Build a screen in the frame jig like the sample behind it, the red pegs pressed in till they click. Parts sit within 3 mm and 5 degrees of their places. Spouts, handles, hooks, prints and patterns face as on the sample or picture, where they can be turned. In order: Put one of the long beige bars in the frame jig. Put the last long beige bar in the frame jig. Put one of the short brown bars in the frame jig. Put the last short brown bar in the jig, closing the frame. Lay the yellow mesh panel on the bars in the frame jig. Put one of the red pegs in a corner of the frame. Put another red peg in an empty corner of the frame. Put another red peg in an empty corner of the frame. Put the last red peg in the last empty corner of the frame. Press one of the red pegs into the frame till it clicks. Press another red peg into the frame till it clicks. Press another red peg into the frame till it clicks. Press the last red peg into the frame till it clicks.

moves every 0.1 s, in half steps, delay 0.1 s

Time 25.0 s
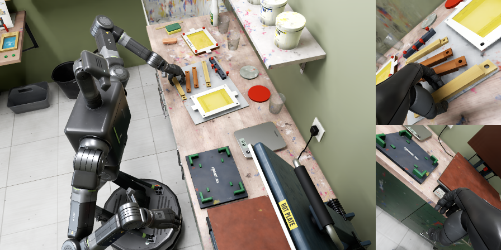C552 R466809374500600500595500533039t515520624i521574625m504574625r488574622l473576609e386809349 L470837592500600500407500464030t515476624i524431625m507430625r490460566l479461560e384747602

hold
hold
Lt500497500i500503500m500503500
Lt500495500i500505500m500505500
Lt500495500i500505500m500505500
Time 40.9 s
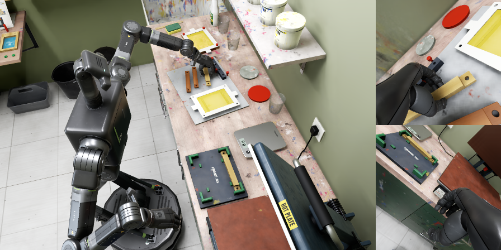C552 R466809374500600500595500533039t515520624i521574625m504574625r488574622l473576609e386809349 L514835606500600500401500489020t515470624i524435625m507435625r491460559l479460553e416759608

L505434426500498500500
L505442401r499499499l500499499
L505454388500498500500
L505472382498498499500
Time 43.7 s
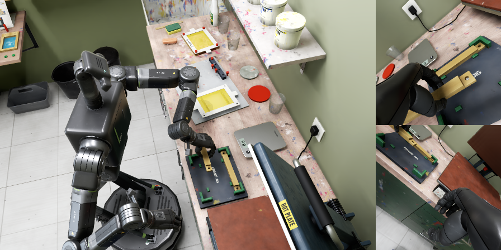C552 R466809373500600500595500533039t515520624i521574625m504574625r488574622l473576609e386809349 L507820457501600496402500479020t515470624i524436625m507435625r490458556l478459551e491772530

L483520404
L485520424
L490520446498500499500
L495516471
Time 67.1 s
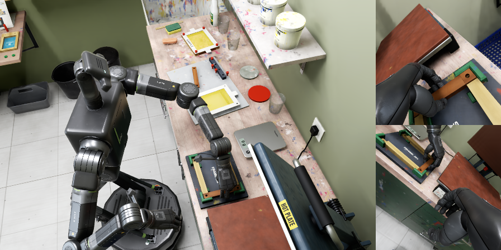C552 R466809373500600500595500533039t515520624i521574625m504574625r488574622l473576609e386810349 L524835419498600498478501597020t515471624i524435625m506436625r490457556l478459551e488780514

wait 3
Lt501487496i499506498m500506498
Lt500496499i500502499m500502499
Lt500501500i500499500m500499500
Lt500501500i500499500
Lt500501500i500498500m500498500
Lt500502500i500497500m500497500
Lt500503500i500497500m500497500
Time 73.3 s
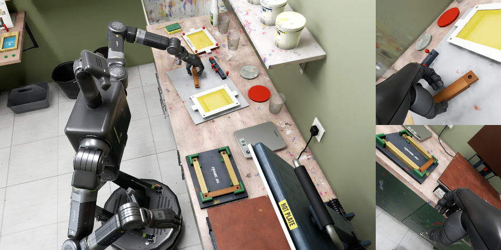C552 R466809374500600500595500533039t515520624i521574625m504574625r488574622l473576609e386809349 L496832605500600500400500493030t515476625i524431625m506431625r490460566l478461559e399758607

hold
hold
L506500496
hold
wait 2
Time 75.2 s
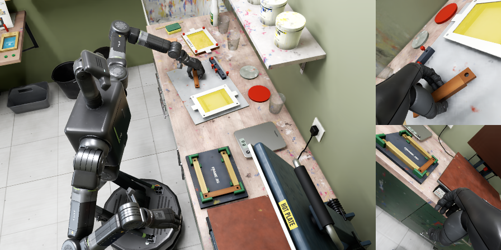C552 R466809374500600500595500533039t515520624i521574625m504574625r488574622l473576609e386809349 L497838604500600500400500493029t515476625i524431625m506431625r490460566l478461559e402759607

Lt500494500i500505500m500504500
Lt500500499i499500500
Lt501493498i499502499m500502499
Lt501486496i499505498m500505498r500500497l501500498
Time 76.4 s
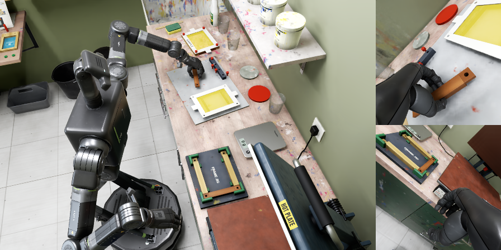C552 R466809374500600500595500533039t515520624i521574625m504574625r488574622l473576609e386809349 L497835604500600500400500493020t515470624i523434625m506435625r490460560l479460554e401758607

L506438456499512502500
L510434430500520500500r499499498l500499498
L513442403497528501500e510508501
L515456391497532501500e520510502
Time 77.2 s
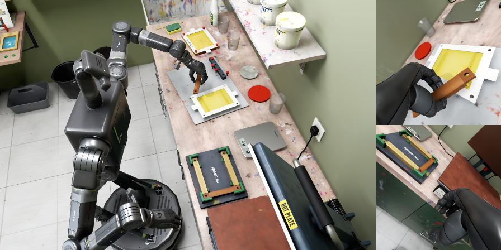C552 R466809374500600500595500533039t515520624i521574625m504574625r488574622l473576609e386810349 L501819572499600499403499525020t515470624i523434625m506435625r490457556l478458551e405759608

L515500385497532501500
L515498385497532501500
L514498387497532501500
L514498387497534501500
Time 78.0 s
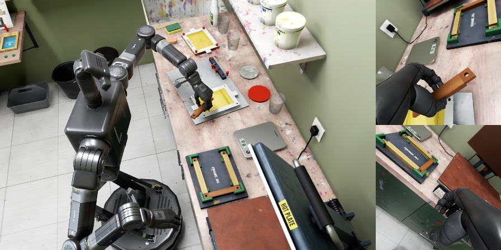C552 R466809374500600500595500533039t515520624i521574625m504574625r488574622l473576609e386809349 L506819527496600498424498565020t515470624i523434625m506435625r490457556l478458551e436764603

L515498385497534501500e596508451
L513498389497534501500e595506441
L514500387497534501500e593506434
L512506386497532501500e586514429
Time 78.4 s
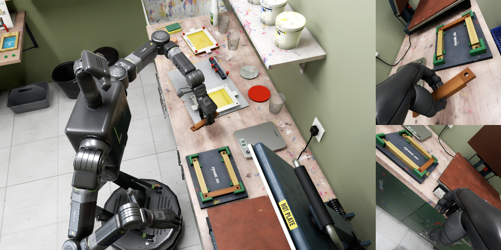C552 R466809374500600500595500533039t515520624i521574625m504574625r488574622l473576609e386810349 L508819504494600498442499581020t515470624i523434625m506435625r490457556l478458551e455766594

L513512389498532499500e582514422
L512518388497532501500t500485496i500508498e576520417
L512522394497530501500e569518413
L510526400497528501500
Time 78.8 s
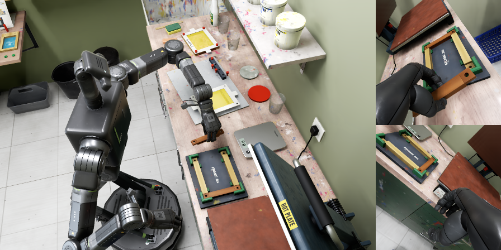C552 R466809373500600500595500533039t515520624i521574625m504574625r488574622l473576609e386810349 L510822482492600498461499592020t514470624i524435625m506435625r490457556l478458551e472769578

L509528423498522499500
L505526447498516499500
L503520472498510499500
L501514490
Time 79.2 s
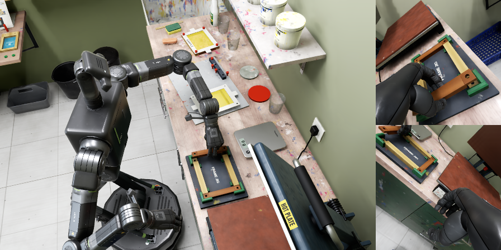C552 R466809373500600500595500533039t515520624i521574625m504574625r488574622l473576609e386810349 L512827467492600498474499597020t514470624i524435625m506435625r490457556l478458551e481773564

L500508500
Lt503484496
hold
hold
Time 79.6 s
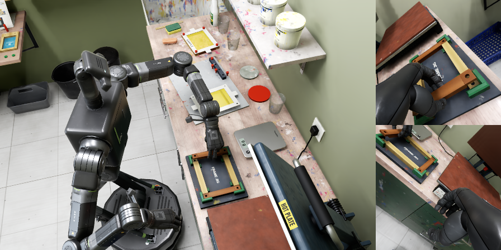C552 R466809373500600500595500533039t515520624i521574625m504574625r488574622l473576609e386810349 L512829466492600498476500597020t514470624i524435625m506435625r490457556l478458551e482775562

hold
hold
L498498506
hold
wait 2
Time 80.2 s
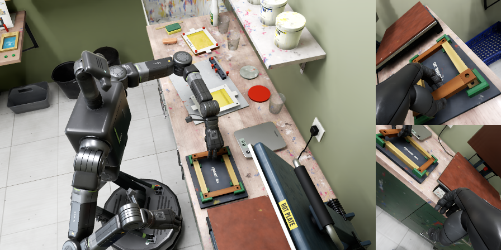C552 R466809373500600500595500533039t515520624i521574625m504574625r488574622l473576609e386810349 L512829467492600498475500597020t514470624i524435625m506435625r490457556l478458551e481775563

L497500503
L496502505497502501500
L496508505
L499514504
L499518502
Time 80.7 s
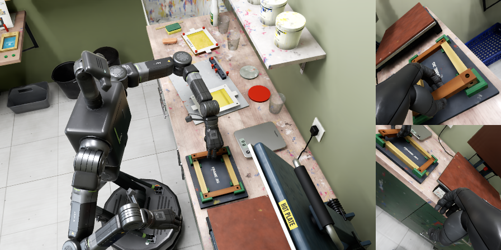C552 R466809373500600500595500533039t515520624i521574625m504574625r488574622l473576609e386810349 L512830467491600497476501597020t514470624i524435625m506435625r490457556l478458551e481776563

L499518502
L501512503
L503508503
L503506503502500494500
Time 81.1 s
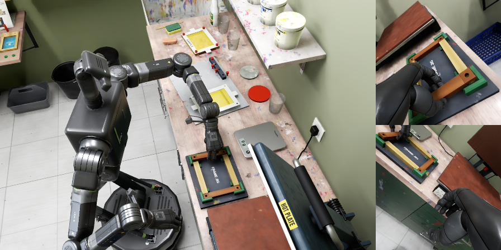C552 R466809373500600500595500533039t515520624i521574625m504574625r488574622l473576609e386810349 L512833467491600497476501597020t515470624i524435625m506435625r490457556l478458551e481777563

L497508503504500489500
L495510503504500489500
L495510503501500490500
hold
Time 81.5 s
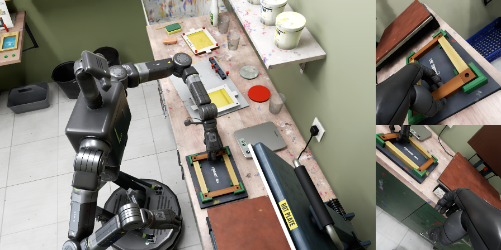C552 R466809373500600500595500533039t515520624i521574625m504574625r488574622l473576609e386810349 L512835467497600499476500597020t515470624i524435625m506435625r490457556l478458551e481777563

hold
L499500502
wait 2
Lt501492498i499504499m500504499
Lt500499500i500501500m500500501
Lt500501500i500499500m500499500
Lt500501500i500498500m500498500
Lt500502500i500498500
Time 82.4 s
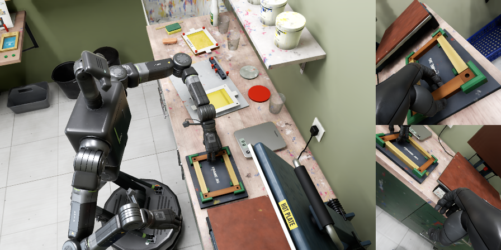C552 R466809373500600500595500533039t515520624i521574625m504574625r488574622l473576609e386810349 L512836467499600499476501597023t514472625i524433626m506433625r490457556l478458551e481778563

Lt500503500i500497500m500497500
L499498502t500509500i500493500m500492500r500501504l501502502
Lt501507500i500495500m500494500l500501503
Lr500502507l500502505
hold
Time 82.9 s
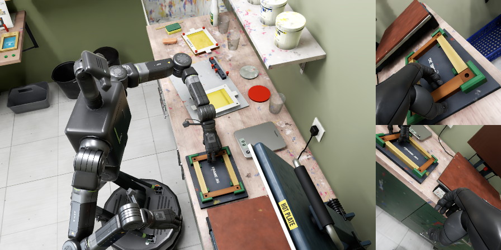C552 R466809373500600500595500533039t515520624i521574625m504574625r488574622l473576609e386810349 L512836467499600499476501597035t514478625i524428626m506427625r490458558l479459552e480778563

Lr500500503
Lr500500502l501500502
Lr500500502
Lr500500502l500500502
L499496502r500500502l500500502
L499494502
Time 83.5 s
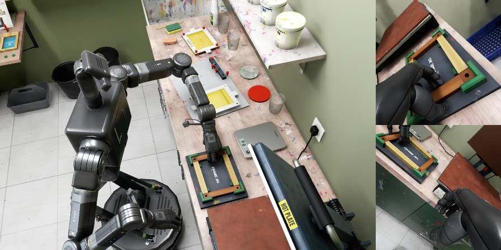C552 R466809373500600500595500533039t515520624i521574625m504574625r488574622l473576609e386810349 L512836467499600499476501597039t515480625i524427626m506426625r490459565l479461558e480778563

L499490502
L499486502
L499476502
L499462502e504474501
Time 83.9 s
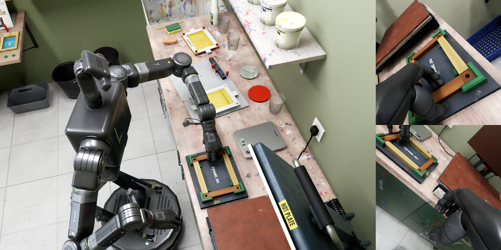C552 R466809373500600500595500533039t515520624i521574625m504574625r488574622l473576609e386810349 L512835467499600499476501597039t515480625i524427626m506426625r490459566l478461560e481777563

L499450502
L501440503
L499442504
L499450502
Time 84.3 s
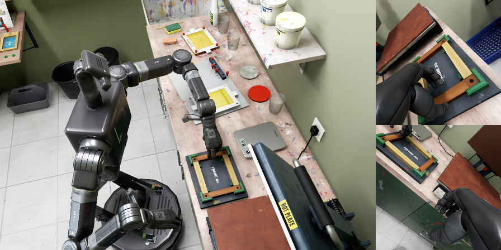C552 R466809373500600500595500533039t515520624i521574625m504574625r488574622l473576609e386809350 L511826467499600499476501597039t515480625i524427626m506426625r490459566l478461560e481772564

L499466502
hold
hold
L499498502
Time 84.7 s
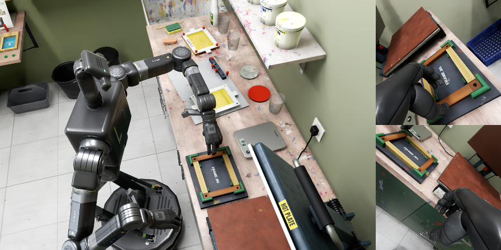C552 R466809373500600500595500533039t515520624i521574625m504574625r488574622l473576609e386809350 L512819467499600499476501597039t515480625i524427626m506426625r490459566l478461560e481769564

hold
B500500501
B500500507
B500499518
B500498531
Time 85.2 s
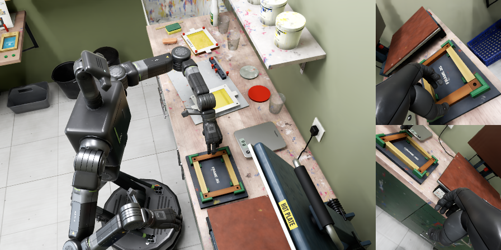C552 R467809374500600500594500534039t515520624i521574625m504574625r488574622l473576609e387809349 L511819468499600499475501597039t515480625i524427626m506426625r490459566l478461560e481769565

B500498543
B500497555
B500497564
B500496573
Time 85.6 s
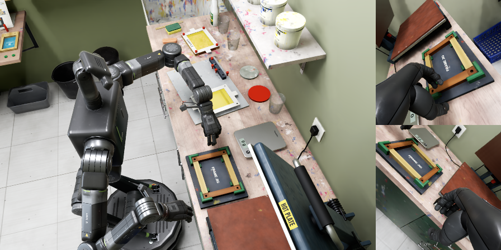C552 R480809383500600500589500546039t515520624i521574625m504574625r488574622l473576609e401809348 L511819482499600499463501593039t515480625i524427626m506426625r490459566l478461560e469769572

B500497577
B500496580
B500496580
B500496578
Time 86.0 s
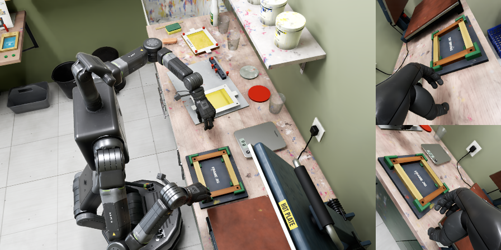C552 R497809401500600500576500565039t515520624i521574625m504574625r488574622l473576609e428809349 L505819505500600499443501582039t515480625i524427626m506426625r490459566l478461560e445769584

B500497575
B500497568
B500497560
B500497550
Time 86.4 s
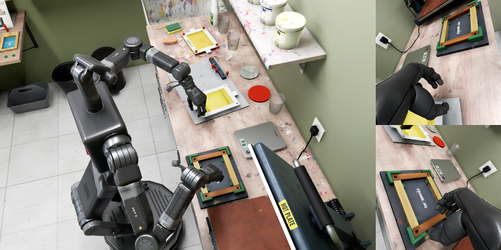C552 R508809419500600500563500578039t515520624i521574625m504574625r488574622l473576609e453809356 L497819522500600499429501570039t515480625i524427626m506426625r490459566l478461560e420769589

B500498537
B500499525
B500500512
B500500503
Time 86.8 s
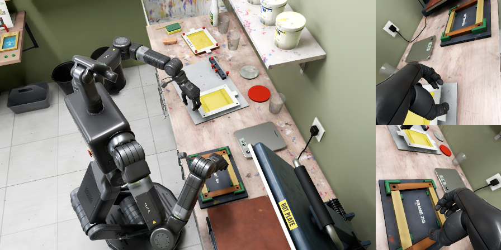C552 R514809431500600500553500585039t515520624i521574625m504574625r488574622l473576609e466809362 L490819533500600499421501561039t515480625i524427626m506426625r490459566l478461560e406769590

B500500501
B500500503
B500500505
B500499507
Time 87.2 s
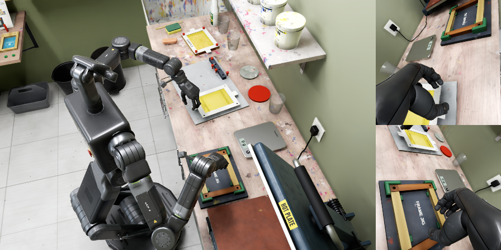C552 R514809432500600500552500585039t515520624i521574625m504574625r488574622l473576609e467809363 L490819533500600499420501560039t515480625i524427626m506426625r490459566l478461560e405769590

B500499509
B500499510
B500500511
B500500512
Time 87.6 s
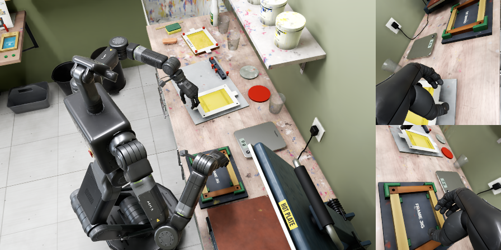C552 R515809435500600500550500586039t515520624i521574625m504574625r488574622l473576609e469809364 L488819535500600499419501558039t515480625i524427626m506426625r490459566l478461560e402769589

B500499513
B500499514
B500499516
B500499517
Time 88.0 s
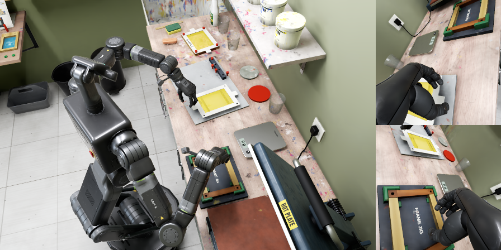C552 R516809439500600500547500588039t515520624i521574625m504574625r488574622l473576609e473809367 L485819538500600499416501555039t515480625i524427626m506426625r490459566l478461560e398769589

B500499517
B500500517
B500500518
B499499518
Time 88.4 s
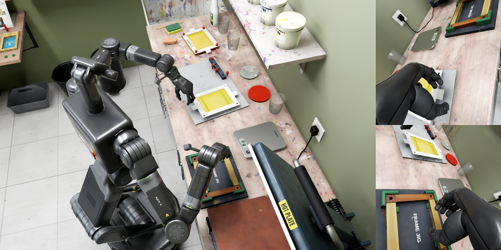C552 R518809444500600500542500591039t515520624i521574625m504574625r488574622l473576609e478809370 L482819542500600499414501551039t515480625i524427626m506426625r490459566l478461560e392769588

B499499518
B500499518
B500499519
B500499519
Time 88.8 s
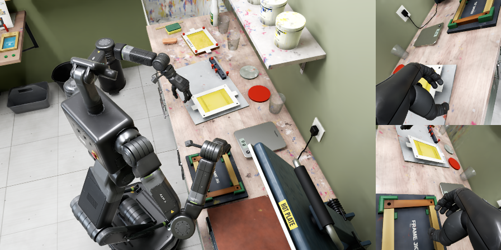C552 R519809450500600500538500593039t515520624i521574625m504574625r488574622l473576609e483809374 L478819546500600499411501546039t515480625i524427626m506426625r490459566l478461560e385769587

B500499518
B500499517
B500499516
B500499516
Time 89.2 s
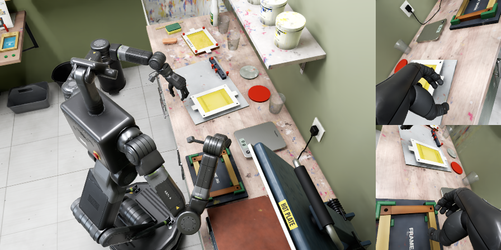C552 R519809455500600500533500594039t515520624i521574625m504574625r488574622l473576609e488809378 L474819549500600499409501542039t515480625i524427626m506426625r490459566l478461560e379769586

B500499515
B500499514
B500500512
B500500511
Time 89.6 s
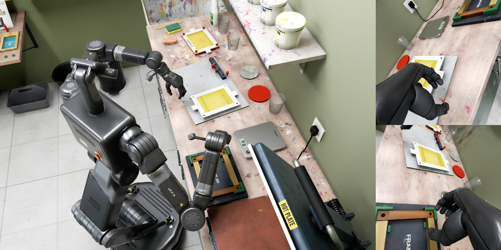C552 R520809460500600500529500596039t515520624i521574625m504574625r488574622l473576609e492809381 L471819552500600499407501538039t515480625i524427626m506426625r490459566l478461560e374769585

B500500510
B500499509
B500499507
B500500505
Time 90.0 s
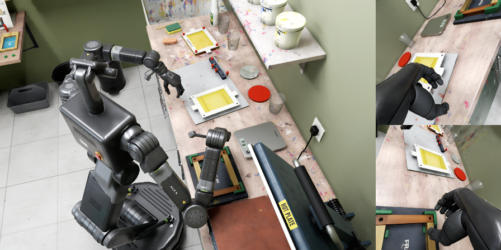C552 R520809464500600500526500597039t515520624i521574625m504574625r488574622l473576609e495809384 L468819554500600499406501535039t515480625i524427626m506426625r490459566l478461560e371769584

B500500504
hold
hold
hold
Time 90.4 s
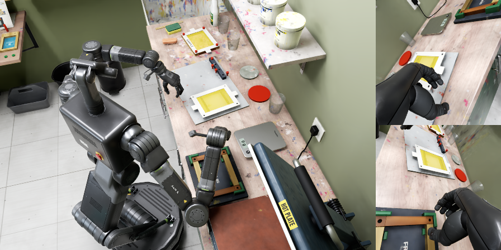C552 R520809465500600500525500597039t515520624i521574625m504574625r488574622l473576609e496809385 L467819554500600499406501534039t515480625i524427626m506426625r490459566l478461560e369769583

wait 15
R499498504 L500498500500498500500
R501496512500498500500 L502498499500492500500
R509496525499496498500 L505498496500484500500
R513496538499492498500 L511500493500474500500
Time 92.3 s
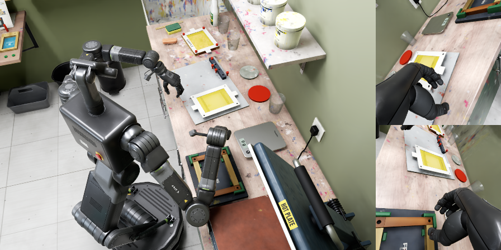C552 R521809466500600500524500597039t515520624i521574625m504574625r488574622l473576609e497809385 L468819554500600499405501531039t515480625i524427626m506426625r490459566l478461560e370769583

R518494551501490498500 L516500489500466500500
R520492557501490498500 L518498489502460499500
R523492560501490498500 L518498489502458499500
R521492561501488498500 L518498489501458498500
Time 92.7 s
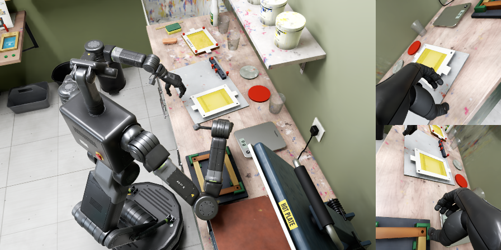C552 R524808475501600500519500598039t515520624i521574625m504574625r488574622l473576609e504803389 L471819552500600499401500511039t515480625i524427626m506426625r490459566l478461560e372768583

R521492561501488498500 L518500489499458498500
R521490561501488498500e537488552 L518498489500456500500
R521490561501490498500 L518498489500458500500
R521490561501488498500 L519498486500458500500
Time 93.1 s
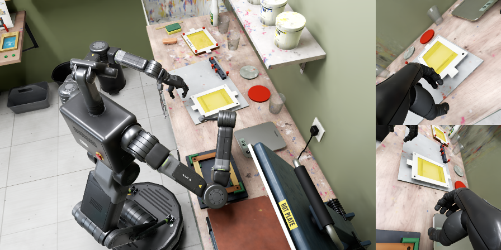C552 R529807486502600500511499599039t515520624i521574625m504574625r488574622l473576609e513797396 L474819550501600500402501483039t515480625i524427626m506426625r490459566l478461560e379769582

R521490561501488498500 L517498487500458500500e548498487
R521488561503488497500 L517498487502456499500
R519488561503490497500 L518498489502458499500
R518488559501490498500 L517500487500458500500
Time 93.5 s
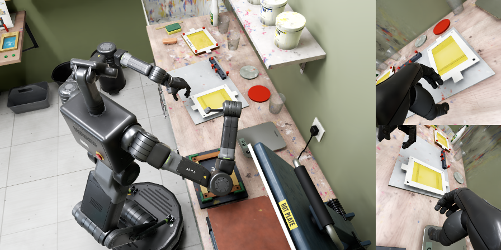C552 R534805500504600502502498600039t515520624i521574625m504574625r488574622l473576609e518798410 L479819548501600500412501452039t515480625i524427626m506426625r490459566l478461560e388769579

R518490559501490498500 L517498487500458500500
R520490559501488498500 L517498487502458499500
R520490559501488498500 L517498487502458499500
R520488559501488498500 L517498487502458499500e556500468
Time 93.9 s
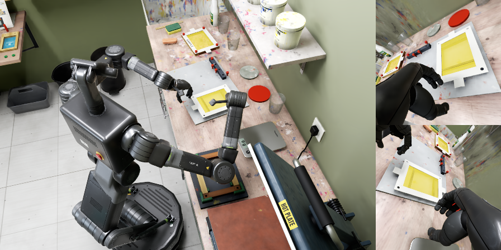C552 R539804512505600502494498600039t515520624i521574625m504574625r488574622l473576609e521798423 L483819545501600501430501429039t515480625i524427626m506426625r490459566l478461560e399771574

R520490559501490498500 L515498488500458500500e553498467
R520490559501490498500 L515498488500458500500
R517492553501490498500 L516498489500462500500
R515492548501490498500 L514498490502466499500
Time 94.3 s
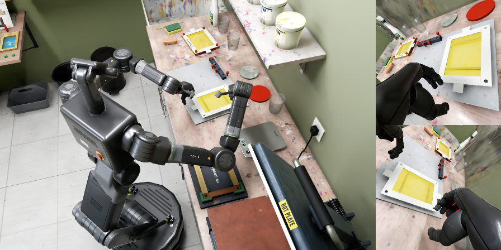C552 R544803524505600503487498599039t515520624i521574625m504574625r488574622l473576609e522795437 L487819543500600501453501412039t515480625i524427626m506426625r490459566l478461560e409771568

R510492535501494498500 L508498492502476499500
R506492521501496498500 L505498495500484500500
R501494510 L501498498500492500500
hold
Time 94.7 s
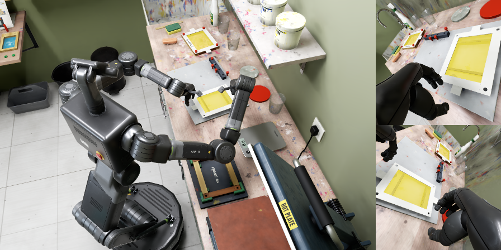C552 R546802530506600504482498598039t515520624i521574625m504574625r488574622l473576609e523793445 L489819542500600502468501405039t515480625i524427626m506426625r490459566l478461560e415772563

hold
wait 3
R494496500
R493496498
hold
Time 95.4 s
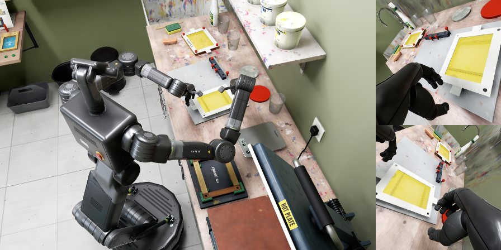C552 R546802530507600504482497598039t515520624i521574625m504574625r488574622l473576609e522792445 L489819542500600502468502405039t515480625i524427626m506426625r490459566l478461560e416772562

hold
hold
B501501502
B504507509
R496496501 B508514518
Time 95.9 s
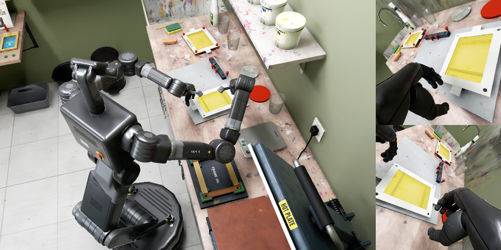C552 R546801530507600504482497598039t515520624i521574625m504574625r488574622l473576609e522793445 L489819542500600502468502405039t515480625i524427626m506426625r490459566l478461560e416772563

B508514518
B505507510
hold
hold
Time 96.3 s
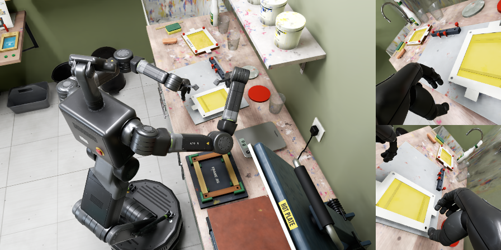C552 R540801543507600503478498598039t515520624i521574625m504574625r488574622l473576609e521792455 L483820552500600501472501404039t515480625i524427626m506426625r490459566l478461560e409772568

L503494485
hold
hold
hold
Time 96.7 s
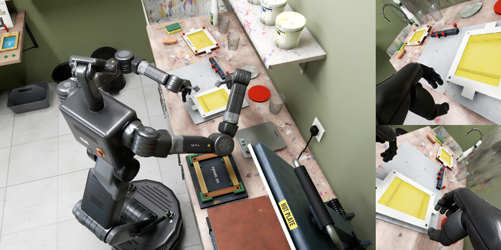C552 R542801539506600504478497598039t515520624i521574625m504574625r488574622l473576609e522793454 L485819549500600502472502404039t515480625i524427626m506426625r490459566l478461560e410772567

hold
hold
hold
R499502502 L500500498500498500500
